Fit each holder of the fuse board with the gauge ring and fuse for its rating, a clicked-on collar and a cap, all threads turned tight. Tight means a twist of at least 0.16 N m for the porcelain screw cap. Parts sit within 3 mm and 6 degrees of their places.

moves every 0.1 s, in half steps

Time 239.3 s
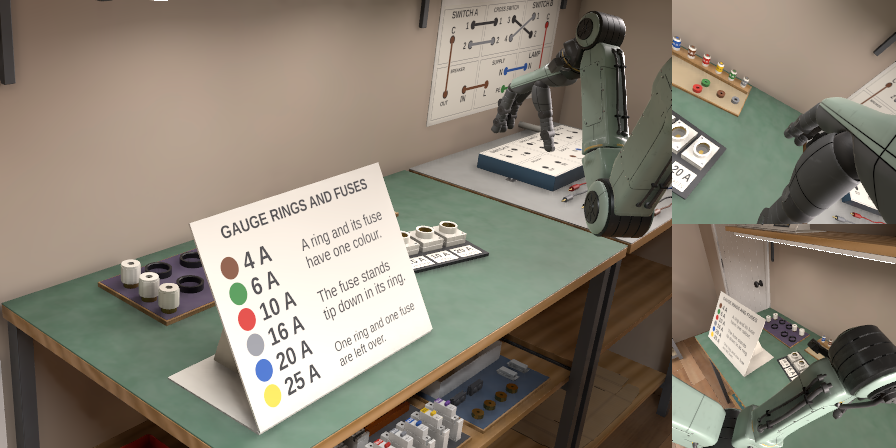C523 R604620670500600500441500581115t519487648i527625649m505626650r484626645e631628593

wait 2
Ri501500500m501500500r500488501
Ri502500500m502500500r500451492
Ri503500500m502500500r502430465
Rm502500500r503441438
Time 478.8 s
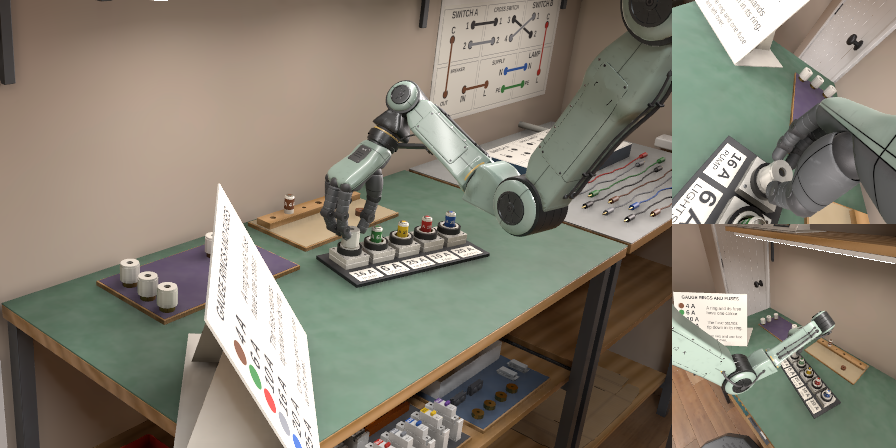C523 R519660629500600500416500446025t520534648i531578650m508579650r487548577e591626583

R498500501500570500500t501520494i499491497m500489496r500500497
R498500501500570500500t502523493i498489497m500487495r500500497
R500500500501570502500t502525492i498488496m499486495r500500497
R500500500501572502500t502526491m499485494r500501497
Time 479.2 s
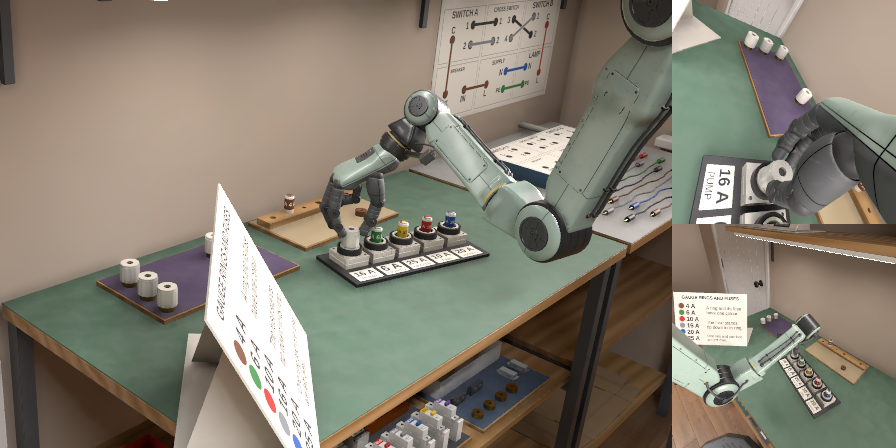C523 R519661628500600499400500491025t520534648i531577650m508579650r487548573e599632571

R500500503500570500500i498488496r500501497
R500500503502570499500r500501497
R500500503503570500500
R501500502501568502500r500501498
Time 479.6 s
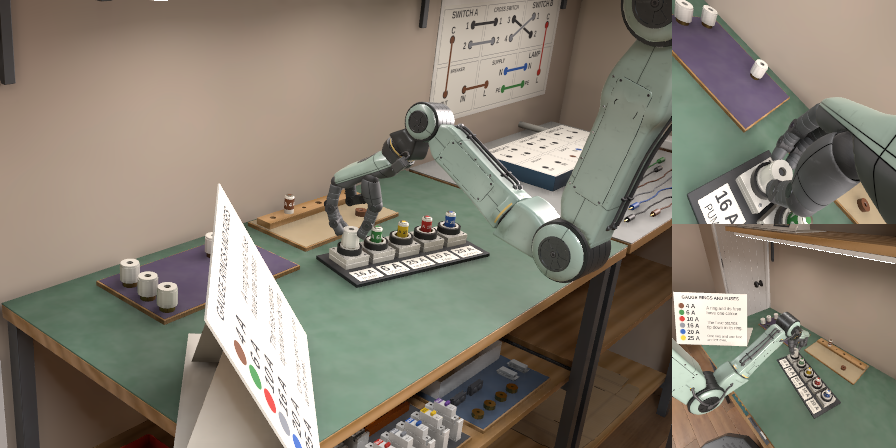C523 R519661628500600500413500550024t520534648i531577650m508579650r487550569e604634561

R502500503500566500500
R502500503500566500500
R502500503502568499500t500526491r499502499
R502500503502568499500
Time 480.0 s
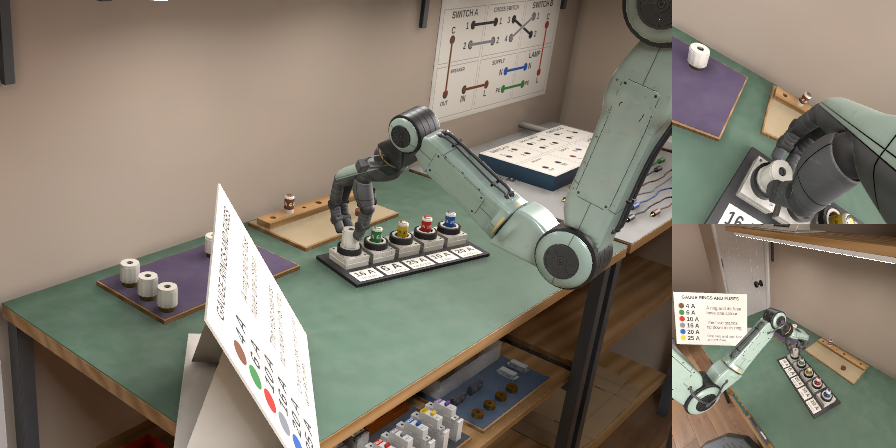C523 R518661628500600500449500586024t519535648i532577649m508579650r487551568e603635557

R502500503500568500500
R505500504499570498500t506526492
R505500504499572498500
R505502504500574497500
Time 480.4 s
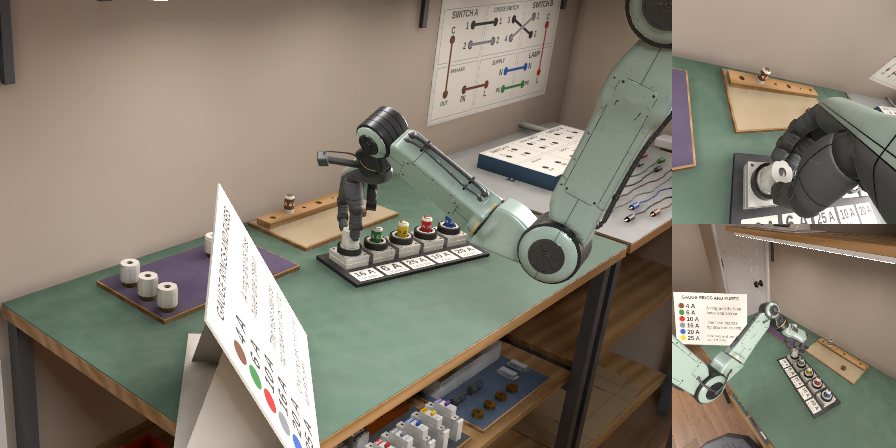C523 R518661628499600500492500600023t514535648i532575649m508578650r486552567e595633559

R507502502500574497500t511526492
R506500501498572497500
R507500500498552497500t515527492i497492498
Rt517527491m499488495
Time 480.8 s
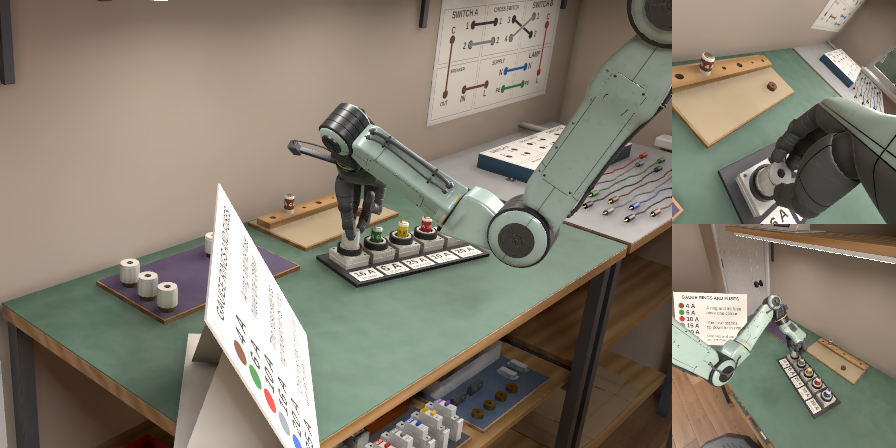C523 R518660629499600502546499589020t510535647i532574649m508575649r486552567e583629563

R504502499496506498500
Rt518527491i497490496m499491496
R501504502t516524493m500492498
Rt507511498i499495499m500497499
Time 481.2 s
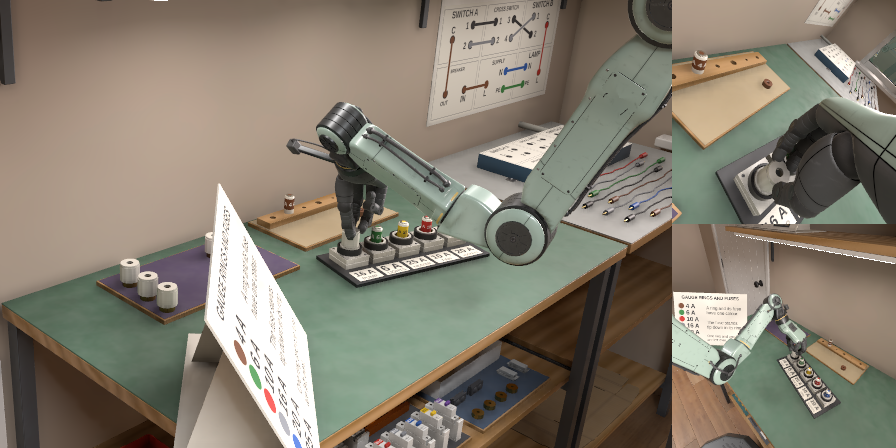C523 R519660629500600501547499588020t512535647i531576649m508574648r486552567e582629564

R501504502497500500500t499500500i500499500m501500500
R500504503497496500500t499499500i500500501m500501500
R500504500499490498500i500501500m500502500
R499504498499476498500t501500500
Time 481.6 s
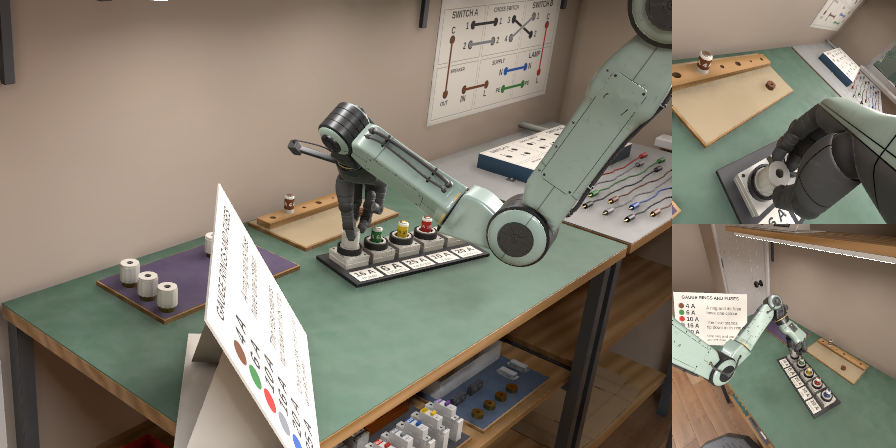C523 R519660629500600501542499591025t510533648i531577650m508576648r486552567e583629563

R499504498500460500500t501499500i500502500m500503500
R502502499498450501500t502496500i500506500m500507501r500499502
R502502499498448501500t506495500i500507500m500508501r500498506
R500500500500448500500t507497501
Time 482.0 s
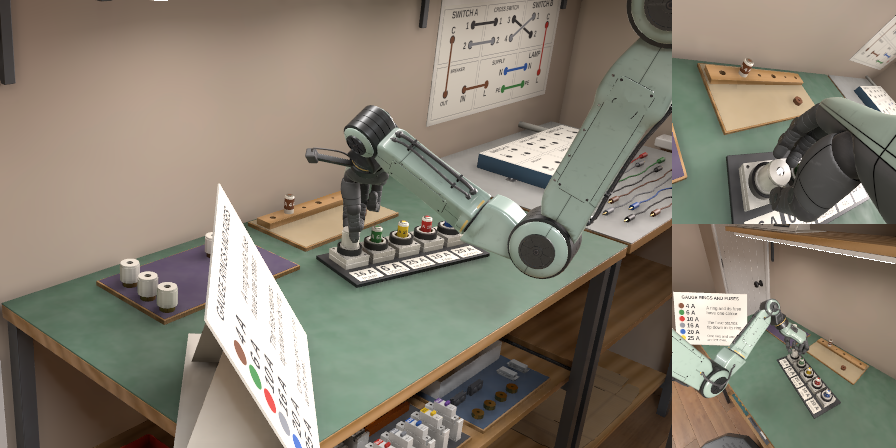C523 R519661629500600500505500600036t515528648i531583650m508583649r486550571e592632560

R500500500500448500500i500502500m500502500r500499506
R500500500501464502500i499500500r501499506
Rt501501500m500499500r501499505
Rt501501500i500499500r500499504
